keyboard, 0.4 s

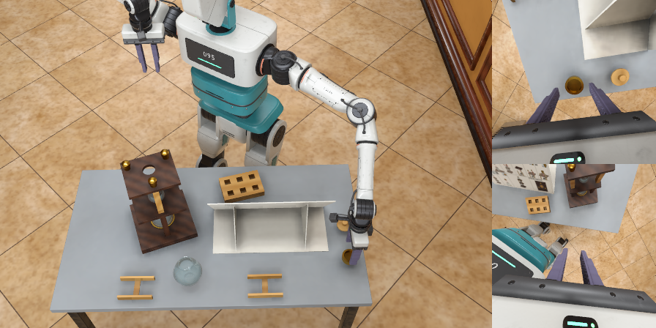R -346 1150 1321, 0 100 0, -100 0 -2, 32. L 330 1569 845, 0 100 0, -1 0 100, 76. Base. Camera 1655, -2 79 62, 100 2 0

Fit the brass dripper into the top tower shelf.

L> d1 f22 q1
